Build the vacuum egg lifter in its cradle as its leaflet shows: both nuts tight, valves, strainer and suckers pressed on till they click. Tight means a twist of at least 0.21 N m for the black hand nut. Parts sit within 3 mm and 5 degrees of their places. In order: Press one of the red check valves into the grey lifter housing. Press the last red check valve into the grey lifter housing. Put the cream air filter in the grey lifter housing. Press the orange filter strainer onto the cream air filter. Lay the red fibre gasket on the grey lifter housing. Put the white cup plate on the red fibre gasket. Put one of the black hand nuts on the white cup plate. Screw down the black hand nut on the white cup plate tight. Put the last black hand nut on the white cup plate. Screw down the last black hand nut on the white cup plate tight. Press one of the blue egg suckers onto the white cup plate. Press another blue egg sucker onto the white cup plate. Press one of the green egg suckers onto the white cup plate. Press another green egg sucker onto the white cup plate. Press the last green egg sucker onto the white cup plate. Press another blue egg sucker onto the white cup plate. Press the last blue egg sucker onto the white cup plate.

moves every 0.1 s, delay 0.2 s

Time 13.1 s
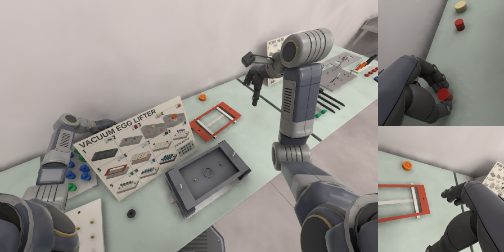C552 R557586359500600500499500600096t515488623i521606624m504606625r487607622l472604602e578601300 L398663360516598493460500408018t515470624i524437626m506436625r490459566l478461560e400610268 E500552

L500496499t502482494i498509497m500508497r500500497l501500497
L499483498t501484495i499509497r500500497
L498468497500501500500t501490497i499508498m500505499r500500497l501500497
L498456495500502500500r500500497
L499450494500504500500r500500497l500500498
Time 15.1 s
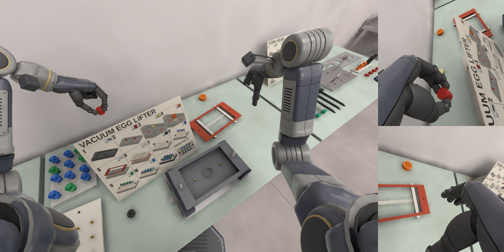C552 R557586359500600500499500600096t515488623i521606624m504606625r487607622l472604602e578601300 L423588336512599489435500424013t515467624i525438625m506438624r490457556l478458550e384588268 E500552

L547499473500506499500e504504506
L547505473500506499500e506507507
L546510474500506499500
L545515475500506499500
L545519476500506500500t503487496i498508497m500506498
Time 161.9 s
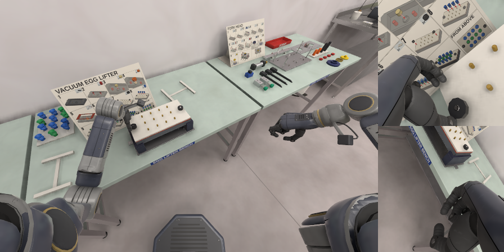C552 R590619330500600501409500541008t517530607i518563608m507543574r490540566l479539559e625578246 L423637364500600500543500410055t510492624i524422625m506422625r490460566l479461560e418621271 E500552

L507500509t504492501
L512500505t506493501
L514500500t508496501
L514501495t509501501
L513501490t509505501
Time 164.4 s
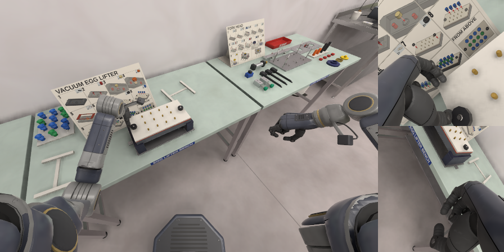C552 R590619330500600501409500541008t517530607i518563608m507543574r490540566l479539559e625578246 L423637366500600500543500410046t512483624i524422625m506422625r490460566l479461560e418620273 E500552

L515501497t507504501
L514501492t506507501
L510501488t503510501
L504501485t500511500
L498502484t496512500
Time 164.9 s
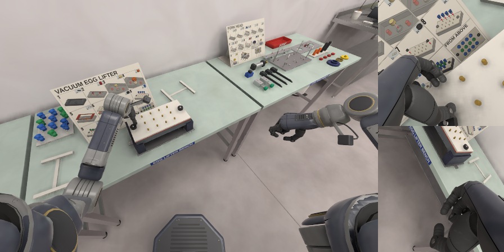C552 R590619329500600501409500541008t517530607i518563608m507543574r490540566l479539559e625578246 L430636366500600501543501410040t521477624i524422625m506422625r490460566l479461560e418619274 E500552

L493501486t494508500
L488500490t492507500
L485500495t492503500
L485500500t492498499
L487500505t495496500
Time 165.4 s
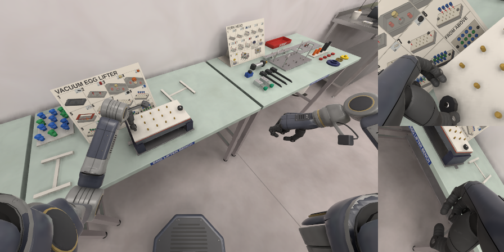C552 R589619330500600501409499541008t517530607i518563608m507543574r490540566l479539559e625578246 L428637361500600501543501410055t518492625i524422625m506422625r490460566l479461560e419622270 E500552

L491499509t498494500
L497500511t501494500
L501500511t503494500
L506500510t504495500
L510499508t506495500
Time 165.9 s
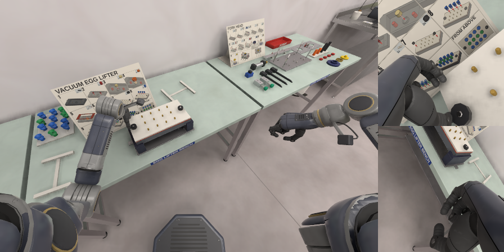C552 R590619330500600501409500541008t517530607i518563608m507543574r490540566l479539559e625578246 L423637365500600500543500410050t510488624i524422625m506422625r490460566l479461560e417620271 E500552

L514499504t509495500
L516500500t513495501
L518500495t515496501
L517500491t517499502e502502497
L515500487t519503502
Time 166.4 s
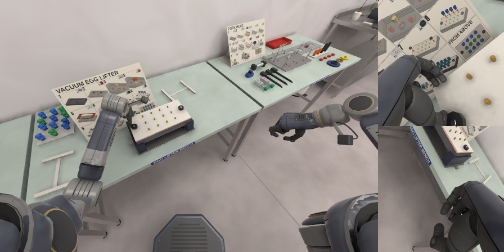C552 R590619330500600501409500541008t517530607i518563608m507543574r490540566l479539559e626578246 L427637367499600500543501410044t503481622i524422625m506422625r490460566l479461560e419619275 E500552

L511500486t523509503
L507501486t524515503
L503501488t522520503
L501502491t523526503
L499502495t520530502
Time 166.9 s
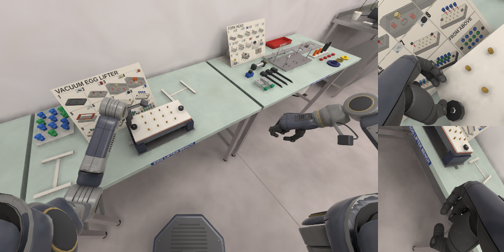C552 R590619329500600501409500541008t517530607i518563608m507543574r490540566l479539559e626578245 L427637362499600501543501410029t511466621i524422625m506422625r490460566l479461560e419621270 E500552

L499502500t517533501
L501502505t514534500
L505502508t511531499
L510502509t510528498
L515502508t509524498
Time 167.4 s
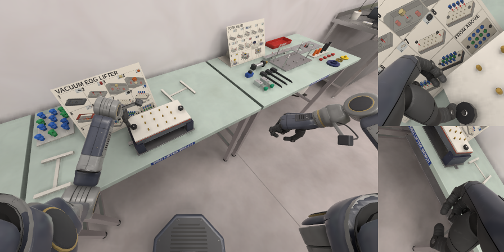C552 R590619329500600501409500541008t517530607i518563608m507543574r490540566l479539559e626578246 L422637364499600501543501410045t522482624i524422625m506422625r490460566l479461560e418620270 E500552

L519501505
L522501501t513516498
L524501496t516513498
L525502492t518512499
L523502488t519513499
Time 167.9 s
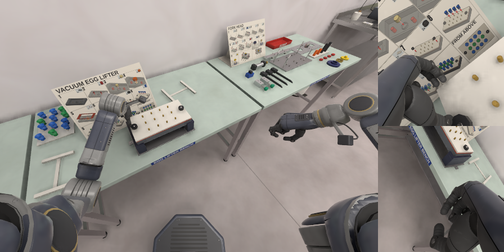C552 R590619329500600501409500541008t517530607i518563608m507543574r490540566l479539559e626578246 L425637368499600501542501409054t507491624i524422625m506422625r490460566l479461560e418618274 E500552

L521502484t524515500
L516502483t522519500
L512502483e501505491
L507503485
L503505489t519527501
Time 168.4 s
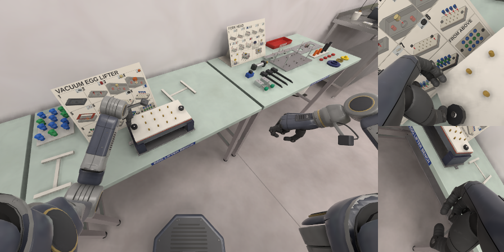C552 R590619329500600501409500541008t517531607i518563608m507543574r490540566l479539559e626578245 L427636363499600501542502409038t506475622i524422625m506422625r490460566l479461560e420621271 E500552

L498504497t519520499
L491500505t504498500
L490500509t493487501
L493501511t490485502
L497500512t491481501
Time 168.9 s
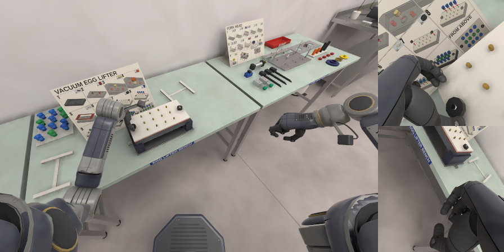C552 R589619330500600501409499541008t517530607i518563608m507543574r490540566l479539559e624578246 L424637363500600500542500409064t524501623i524422625m506422625r490460566l479461560e417621270 E500552

L502500514t496477500
L510500501t503475499
L518500477t509474499
L519499470501490500500t513476499
L514499481500474500500t514487499e511502504
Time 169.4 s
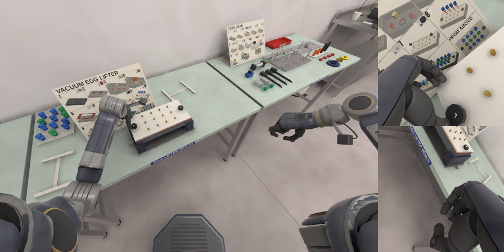C552 R590619330500600501409500541008t517530607i518563608m507543574r490540566l479539559e625578247 L426637364500600500542500409052t504489623i524422625m506422625r490460566l479461560e418620273 E500552

L509499494500472500500t513496501
L506499500500484500500t514501501
Lt512501501
Lt509502500
Lt503504501
